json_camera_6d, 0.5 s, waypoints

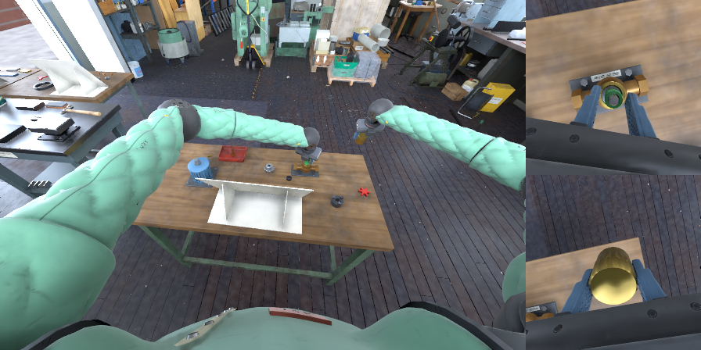R 505 -195 969, 12 34 93, 99 3 -14, 53. L 232 -78 982, 20 36 91, 85 39 -34, 35. Head -3 49. Camera 1636, 0 -65 -76
{"right": {"position": [0.505, -0.195, 0.969], "rotation": [0.074, -0.941, 0.329, 0.990, 0.029, -0.139], "gripper": 0.053}, "left": {"position": [0.232, -0.078, 0.982], "rotation": [0.483, -0.844, 0.233, 0.854, 0.395, -0.340], "gripper": 0.035}, "head": [-0.046, 0.850]}

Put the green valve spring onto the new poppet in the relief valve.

{"right": {"position": [0.505, -0.196, 0.968], "rotation": [0.074, -0.942, 0.329, 0.990, 0.029, -0.139], "gripper": 0.042}, "left": {"position": [0.232, -0.087, 0.972], "rotation": [0.483, -0.845, 0.231, 0.853, 0.395, -0.341], "gripper": 0.054}, "head": [-0.046, 0.849]}
